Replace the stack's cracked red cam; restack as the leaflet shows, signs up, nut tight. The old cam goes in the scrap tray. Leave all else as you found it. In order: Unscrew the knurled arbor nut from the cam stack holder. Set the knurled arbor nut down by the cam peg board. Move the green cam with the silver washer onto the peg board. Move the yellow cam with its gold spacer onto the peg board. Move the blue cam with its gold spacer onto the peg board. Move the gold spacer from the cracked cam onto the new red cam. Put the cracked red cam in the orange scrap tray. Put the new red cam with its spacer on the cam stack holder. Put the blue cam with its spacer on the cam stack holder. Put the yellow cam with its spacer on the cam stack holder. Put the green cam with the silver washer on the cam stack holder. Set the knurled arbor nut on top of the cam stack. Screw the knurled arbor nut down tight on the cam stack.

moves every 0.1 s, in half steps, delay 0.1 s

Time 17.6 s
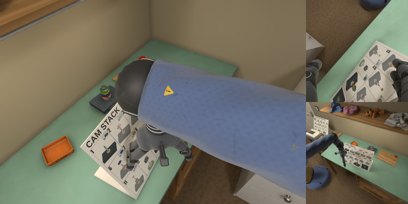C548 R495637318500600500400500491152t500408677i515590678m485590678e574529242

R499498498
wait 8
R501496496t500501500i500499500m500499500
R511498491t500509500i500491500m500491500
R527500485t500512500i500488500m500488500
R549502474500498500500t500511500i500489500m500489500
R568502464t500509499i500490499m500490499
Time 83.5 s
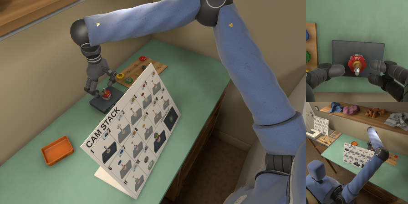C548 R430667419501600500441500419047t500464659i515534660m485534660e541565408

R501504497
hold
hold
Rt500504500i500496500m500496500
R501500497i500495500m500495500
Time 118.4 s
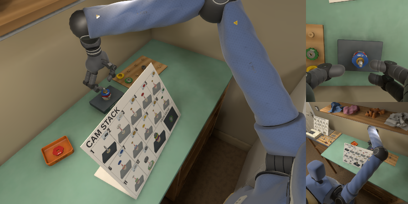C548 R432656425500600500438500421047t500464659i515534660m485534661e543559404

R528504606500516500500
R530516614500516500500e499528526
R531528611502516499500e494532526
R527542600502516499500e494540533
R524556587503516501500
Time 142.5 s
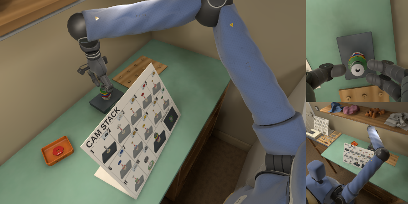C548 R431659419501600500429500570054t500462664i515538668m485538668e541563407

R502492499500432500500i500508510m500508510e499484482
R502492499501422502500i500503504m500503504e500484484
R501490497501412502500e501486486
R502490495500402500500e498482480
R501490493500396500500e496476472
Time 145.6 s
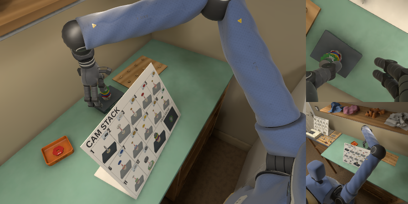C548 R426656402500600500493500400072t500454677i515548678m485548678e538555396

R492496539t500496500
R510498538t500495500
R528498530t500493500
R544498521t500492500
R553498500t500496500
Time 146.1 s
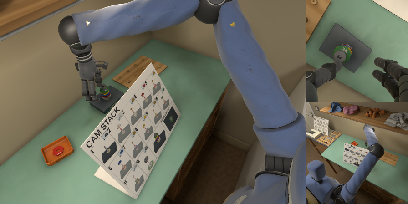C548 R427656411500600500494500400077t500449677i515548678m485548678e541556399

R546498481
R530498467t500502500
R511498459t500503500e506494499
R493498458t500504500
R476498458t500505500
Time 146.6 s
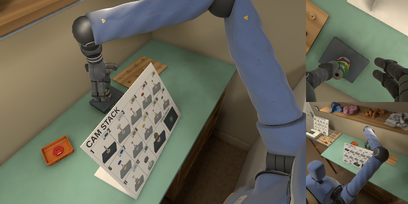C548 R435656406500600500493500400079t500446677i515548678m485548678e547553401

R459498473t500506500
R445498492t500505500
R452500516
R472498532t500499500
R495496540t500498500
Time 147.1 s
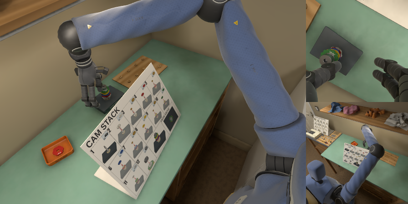C548 R425656404500600500493500400071t500454677i515548678m485548678e537556396

R510496538t500496500
R527498531t500492501
R544498521t500491501e533494518
R554498502t500494501
R547496482
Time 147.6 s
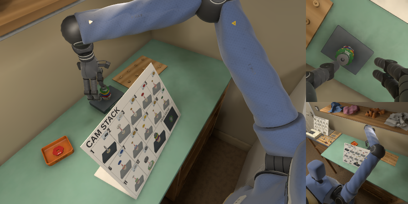C548 R430656412500600500494500400078t500447677i515548678m485548678e544555400

R530496467t500502500
R513498458t500503500
R494500457t500504499
R477498460t500505499
R460498474t500505499
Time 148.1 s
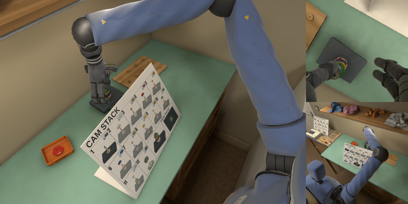C548 R435656403500600500492500400077t500448677i515548678m485548678e546554400

R446498494t500504500
R453498515
R471498530t500498501e469510485
R492496539t500497500
R508496539t500495500
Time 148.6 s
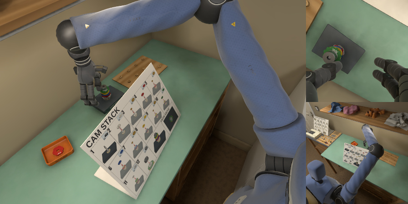C548 R424656406500600499493499400069t500456676i515548678m485548678e537556395

R528498533t500493500
R543500519t500491501
R553502500
R547500482
R530496467t500502500
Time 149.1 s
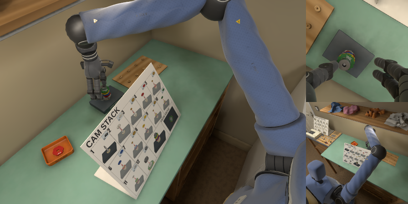C548 R432656411499600500494500400079t500446677i515548678m485548678e546555401

R513496458t500502500
R494498457t500503500
R477500460t500505500e472500483
R458500475t500506500
R445500492
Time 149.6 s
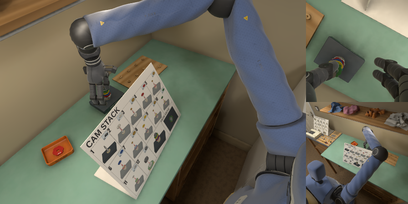C548 R433655402500600500491500400075t500450677i515548678m485548678e544553398

R452502516
R469498531t500499500
R492494539t500498500
R510496538t500496500
R528498530
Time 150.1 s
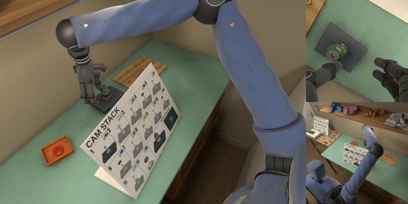C548 R424656408500600499493499400069t500456676i515548678m485548678e537556396

R542498522t500493500
R540500514
R522498511
R507498508t500501500
Rt500502500
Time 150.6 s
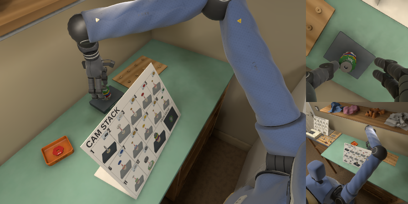C548 R431656414499600500493500400077t500449676i515548678m485548678e543555400

hold
hold
R497496490
R496496484
R512498480e506496499
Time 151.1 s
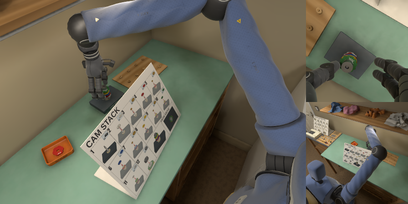C548 R430656413500600500493500400075t500450676i515548678m485548678e543555400

R529498474
R529496465t500503500
R513496458t500504500
R492498457t500504500
R474500462t500505500
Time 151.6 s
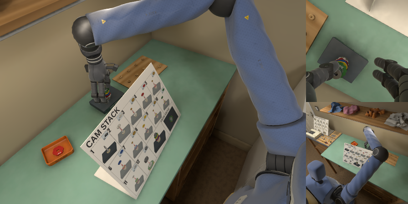C548 R435656404500600500493500400076t500449677i515548678m485548678e547553400

R459500477
R446500494
R456500516t500499500
R474496531t500498500
R495496540t500496500
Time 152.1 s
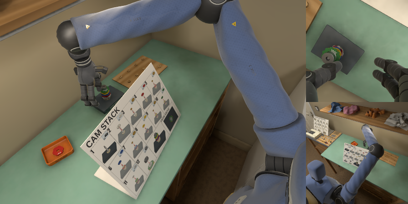C548 R424656405500600500493500400070t500455676i515548678m485548678e537556396

R510498538e503502505
R528498530t500492501e520498514
R544500517t500492501e533498523
R550502499t500495501
R545500482
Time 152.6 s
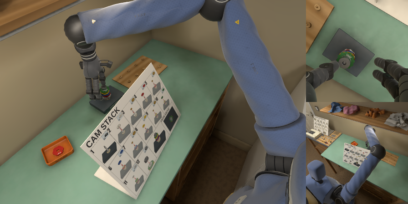C548 R431656412500600500494500400078t500447677i515548678m485548678e544555400

R527496466t500501500
R510498457t500503500
R492498457t500504500
R476498461t500506500
R458498475t500507500
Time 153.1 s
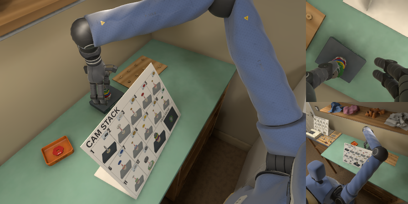C548 R434655403500600500491500400077t500448677i515548678m485548678e546554400

R446500494
R453502518t500501500
R472498532t500499500
R495496540501498502500e490504499
R512496537t500496500
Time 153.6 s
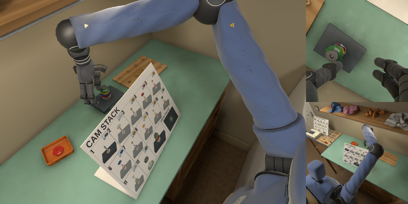C548 R424656407500600500493500400068t500457676i515548678m485548678e537556396

R527498528t500493500
R540500521t500492500
R537502516t500494500
R523500512
R506498506t500501500
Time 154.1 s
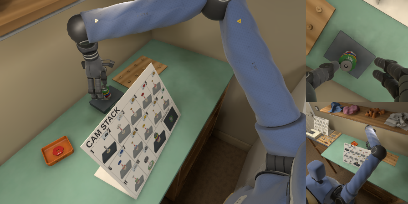C548 R431656414499600500494500400077t500449676i515548678m485548678e543555400

hold
hold
hold
R501488497t500504497i500496495m500496495
R501482497500496500500t500510491i500488484m500488484
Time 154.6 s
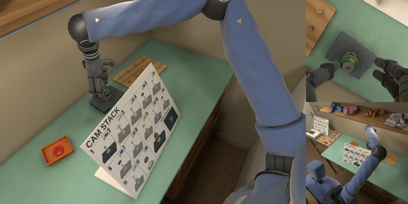C548 R431655414500600500493500400074t500451676i515547678m485547678e543555399

R500484500500480500500t500513485i500487482m500487482
R501492502500462500500t500512485i500489487m500489487
R499496503500448500500t500509490i500490494m500490494e493498492
R499498503500438500500i500490499m500490499e493504499
R499498503500428500500t500503499i500494500m500494500e492506502
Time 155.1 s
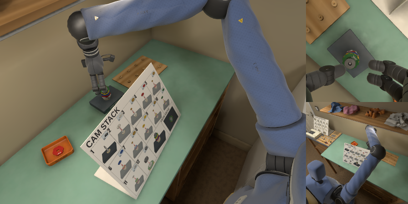C548 R431654415500600500530500405038t500468658i515528660m485528660e543553397

R499498503500422500500t500504500i500496500m500496500e492508502
R499498503500418500500t500505501i500498500
R499500503501416502500t500499500
R499498503501412502500t500499499i500497499m500497499
R499498503500410500500t500503500i500499500m500499500
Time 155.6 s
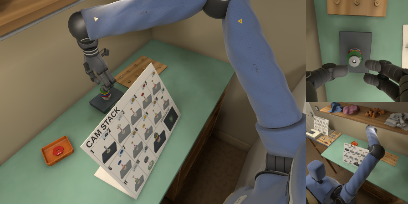C548 R430654417500600500588500453032t500470658i515524660m485524660e543550394

R499500503500408500500t500503499i500499499m500498499
R499500503501408502500t500506499i500497499m500497499
R501498502501410502500t500502500i500501500m500501500
R500500500501412502500e494492485
R500500500500416500500e494504501
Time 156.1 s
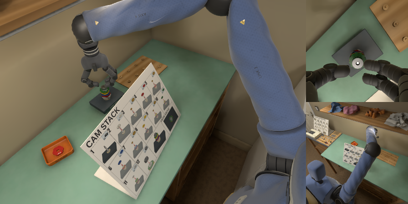C548 R430655418500600500593500536026t500475658i515523660m485523660e541545386

R501502502498420501500e496508509
R501504502498428501500e495508507
R500502500501434502500e494508506
R499502498501442502500e494508506
R501504497500452500500e492510507
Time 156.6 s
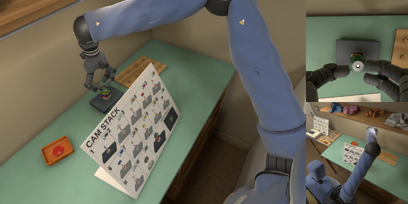C548 R430656419500600500552500585027t500475658i515524660m485524660e541546387

R501508497500472500500
R500512496e493518520
R501514497e492522527
R502516499e491522526
Re492516514
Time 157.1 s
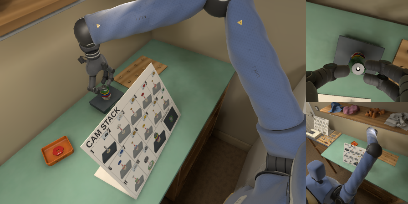C548 R430660419500600500541500591027t500475658i515524660m485524660e541549391

R501500497
hold
hold
Rt500504500i500496500m500496500
hold
Rt500504500i500495500m500495500
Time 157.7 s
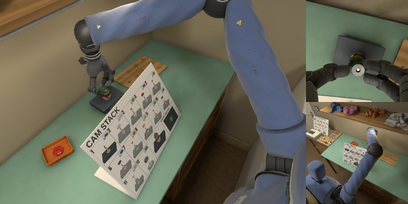C548 R430661419500600500541500591024t500476658i515523660m485523660e541550391

Rt500503500i500495500m500495500
Rt500498500i500495500m500495500
Rt500498500i500499500m500501500
Rt500505497i500496498m500496498
Rt500513494i500491495m500491495
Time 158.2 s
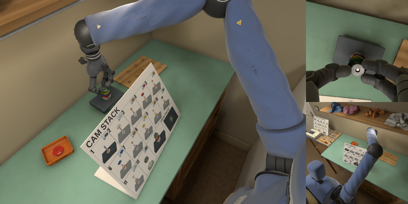C548 R430660419500600500541500591019t500477658i515519660m485519660e541550391

R500498496500502500500t500515492i500488493m500489494
R500498496500516500500t500511494i500490494m500490495e493522525
R498498497500534500500t500512494i500488494m500488494e494542550
R498498497500556500500t500513493i500486493m500487493e492558564
R498498497500574500500t500515492i500485492m500485493
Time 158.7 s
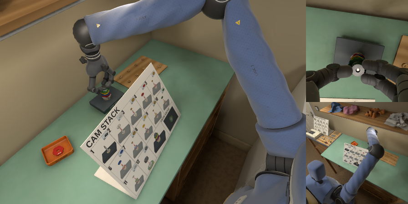C548 R430660419500600500556500583016t500480658i515519660m485519660e542556400

R498498497500582500500i500484491m500484492
R498498497501584497500
R499500498499586498500
R498500497500586500500e492516511
R499500498500586500500
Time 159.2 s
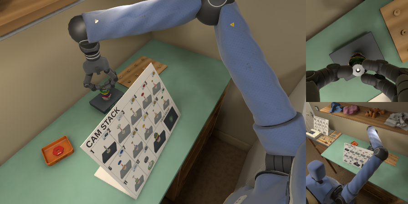C548 R430660419500600499598500521016t500480658i515519660m485519660e541562406

R499500498502584499500e492508502
R501500497500578500500e495502498
R501500497500572500500
R501498497500570500500e495512507
R501498497500570500500e494500497
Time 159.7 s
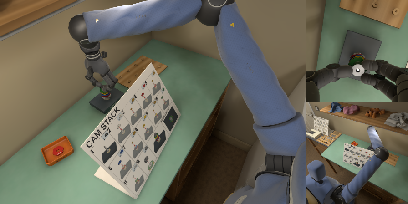C548 R430660419500600499587500451016t500480658i515519660m485519660e541563407

R501498497502570499500e494496494
R501498497502568499500
R501498497500568500500e496508505
R501498497500570500500e497502499
R501498497502570499500
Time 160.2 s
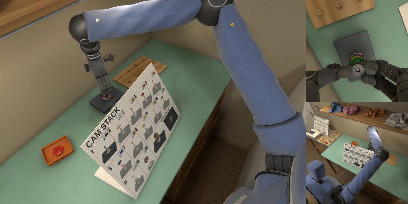C548 R430660420500600500540500409016t500480658i515519660m485518660e541563406

R501498497500568500500e496508505
R502498496500568500500e497502499
R502498496500568500500e494504501
R502498496500568500500e495500498
R503498496500568500500
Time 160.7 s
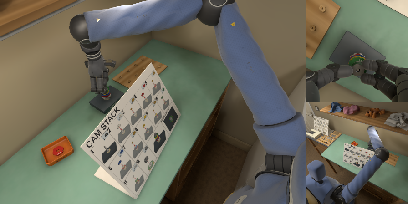C548 R430660420499600500478500402016t500480658i515519660m485518660e542562407

R503498496502568499500e492512507
R503498496500568500500e494500497
R503498496500570500500
R503498496500570500500e492512507
R502498496500570500500e494502497
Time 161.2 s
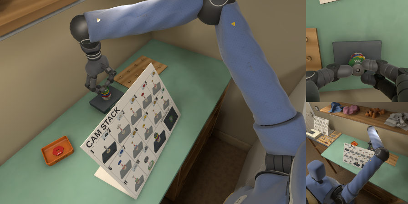C548 R431660419499600500424500435016t500480658i515518660m485518660e542563407

R502498495500566500500
R501498497500552500500e492510507
R500500500500534500500
R500500500500526500500i500488492m500481489e494500497
R499498498500492500500e496504500
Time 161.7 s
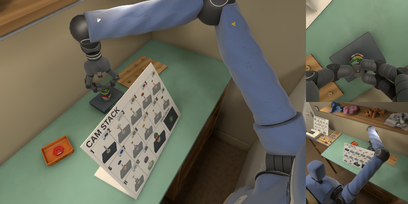C548 R431660419500600500403500475015t500480657i515515660m485521661e542562407

hold
hold
hold
hold
R499498498497514499500e495504498
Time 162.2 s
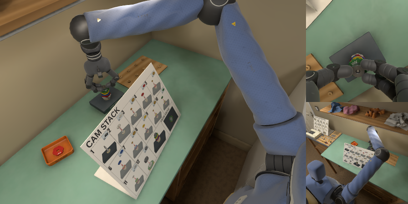C548 R431660419500600501405500470015t500480657i515516660m485521661e542563407

R499498498497530499500e493496492
R499498498500536500500
R499498498500536500500
R500498500500538500500e496514509
R500498500500536500500t500514493i500491494m500480488
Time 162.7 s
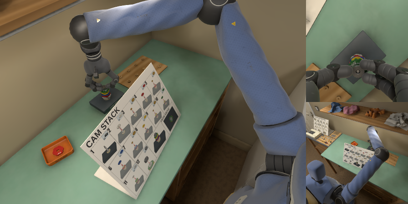C548 R431660418500600499400500497014t500480657i515513659m485521661e542563407

R500498500500524500500
hold
Ri500494495m500479487
R501498502500502500500
R501498497500500500500
hold
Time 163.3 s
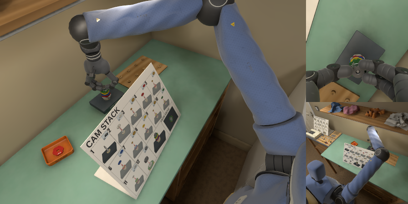C548 R431660418500600500401500510013t500481657i515512659m485521661e542563407

hold
hold
R501496497500500500500i500494496
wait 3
Rt500513494i500495497m500480489
Rt500507497i500498498m500489494
R502496499500504500500t500499500i500501500m500499500e498498497
